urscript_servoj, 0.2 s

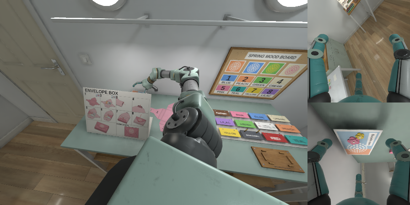R joints 43 79 -61 63 -77 49 63, 497 -656 76, 58 11 -81, 23 93 29, 132, tips 0 -74 146, 64 37 147, -64 37 147. L joints 147 19 68 123 44 127 78, 229 591 469, 83 23 -51, 15 -97 -19, 142, tips 0 82 147, 71 -41 147, -71 -41 147. Torso joints 392. Base. Head -62 44. Camera 63 -75 631, 34 -64 -70, -88 -47 0
servoj([0.7562, 1.3786, -1.0581, 1.0995, -1.3358, 0.8467, 1.0963]) # right
rq_move(17) # right
set_thumb([0.000, -0.074, 0.146]) # right
set_index([0.064, 0.037, 0.147]) # right
set_middle([-0.064, 0.037, 0.147]) # right
servoj([2.5603, 0.3395, 1.1886, 2.1513, 0.7716, 2.2242, 1.3682]) # left
rq_move(0) # left
set_thumb([0.000, 0.082, 0.147]) # left
set_index([0.071, -0.041, 0.147]) # left
set_middle([-0.071, -0.041, 0.147]) # left
set_torso([0.392])
set_base([0.000, 0.000, 0.0000])
set_head([-1.0832, 0.7663])

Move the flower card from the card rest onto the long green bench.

servoj([0.7315, 1.3490, -1.0538, 1.0594, -1.3104, 0.8243, 1.0645]) # right
rq_move(18) # right
set_index([0.064, 0.037, 0.146]) # right
set_middle([-0.064, 0.037, 0.146]) # right
servoj([2.5612, 0.3405, 1.1880, 2.1510, 0.7714, 2.2241, 1.3678]) # left
set_base([0.000, 0.000, 0.0001])
set_head([-1.0816, 0.7663])
